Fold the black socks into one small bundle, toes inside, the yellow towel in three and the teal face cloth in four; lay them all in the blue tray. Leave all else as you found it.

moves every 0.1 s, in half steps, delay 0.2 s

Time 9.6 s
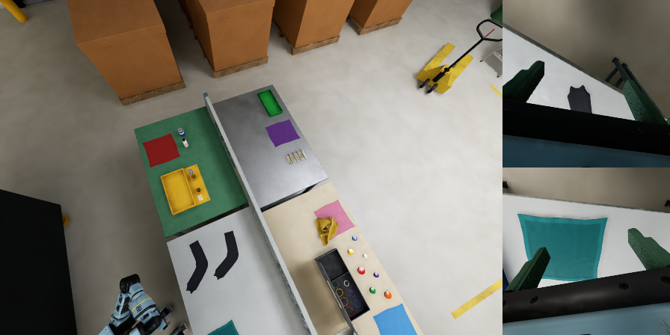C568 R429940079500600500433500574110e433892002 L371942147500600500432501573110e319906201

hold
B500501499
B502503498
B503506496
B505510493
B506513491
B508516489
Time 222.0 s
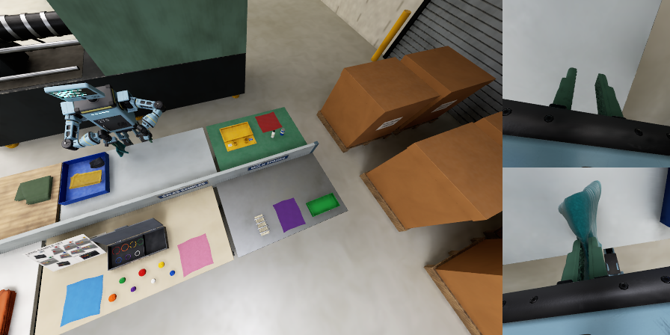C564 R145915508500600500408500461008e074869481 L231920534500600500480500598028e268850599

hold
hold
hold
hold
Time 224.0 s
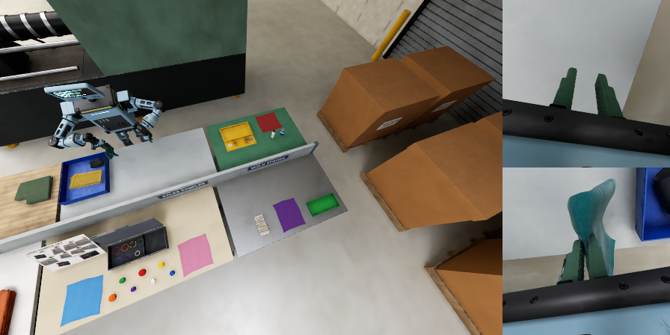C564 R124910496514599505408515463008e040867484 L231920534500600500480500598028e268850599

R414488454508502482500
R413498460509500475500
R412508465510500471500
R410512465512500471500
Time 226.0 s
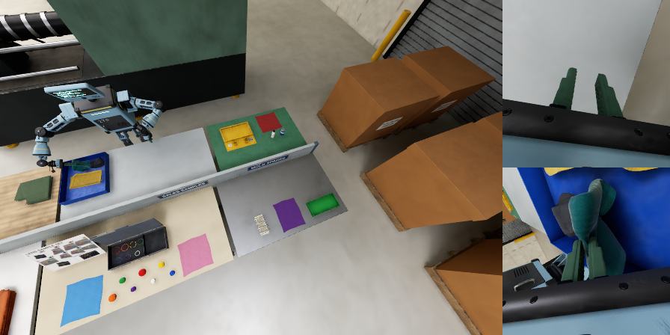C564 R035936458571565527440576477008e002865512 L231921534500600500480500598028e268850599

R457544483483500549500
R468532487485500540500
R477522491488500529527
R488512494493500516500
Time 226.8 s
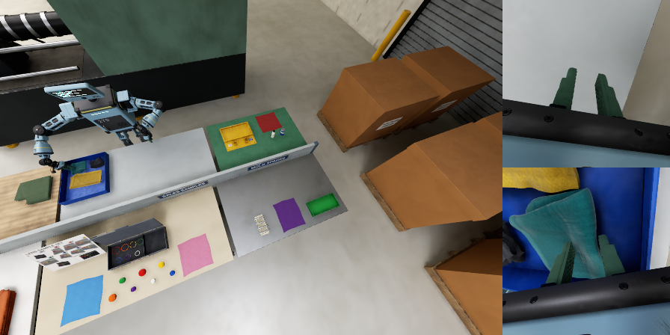C564 R022950453532594512412535466035e000861514 L231921534500600500480500598028e268850599

hold
R496478501497500507500
R492454500495500513500
R491426498490500521500
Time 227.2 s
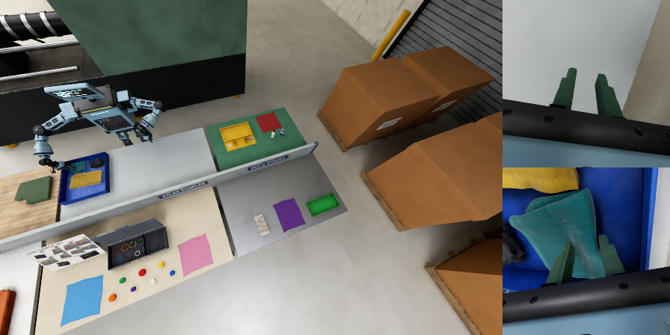C564 R022950453532594512412535466035e000862514 L231920534500600500480500598028e268850599

R495408497491500525500
R507398503491500525500
R523402509492500520500
R530404514494500518500
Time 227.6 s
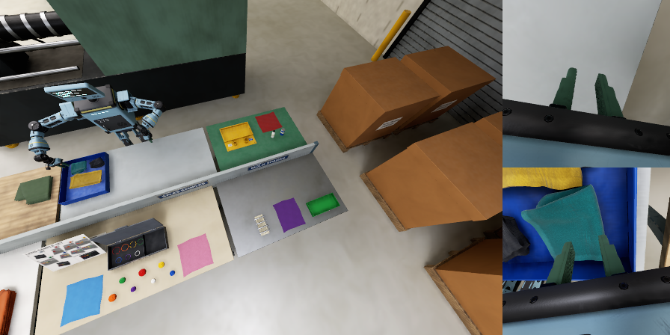C564 R020932453516598506408517465035e000853519 L231920534500600500480500598028e268850599

R532406513495500515500
R527424510497500513500
R520446506498500509500
R511474504499500504500
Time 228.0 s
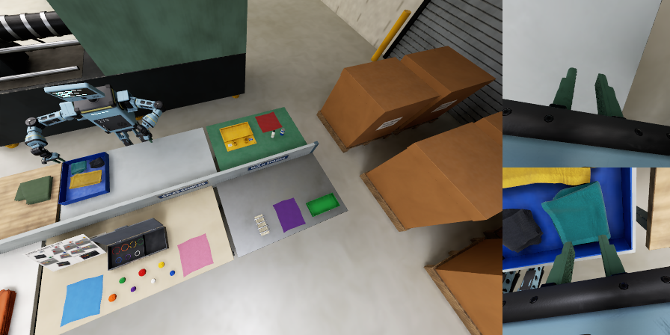C564 R027911455503600500407503464035e000847524 L231921534500600500480500598028e268850599

R502492502
R500500500
hold
hold
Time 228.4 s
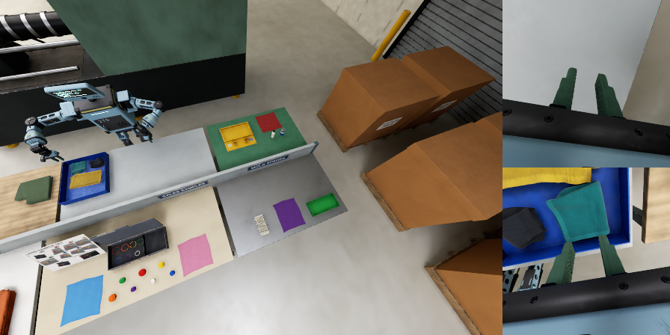C564 R029906456500600499407500464035e000847524 L231921534500600500480500598028e268850599

hold
hold
hold
hold
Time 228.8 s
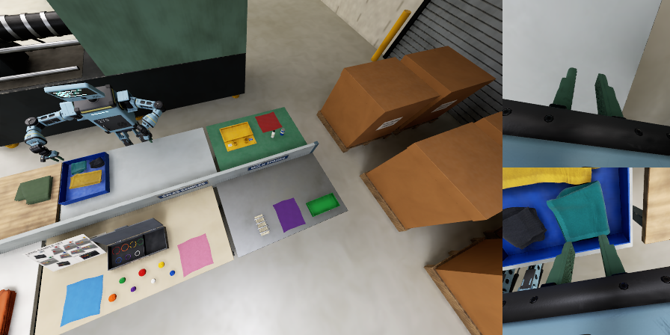C564 R029906456500600500407500464035e000847524 L231920534500600500480500598028e268850599

hold
hold
hold
hold
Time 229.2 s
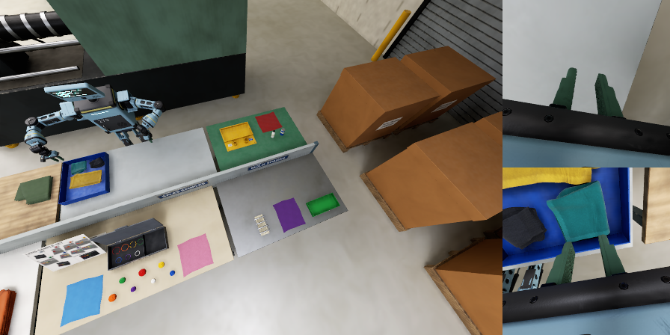C564 R029906456500600500407500464035e000847524 L231920534500600500480500598028e268850599

done
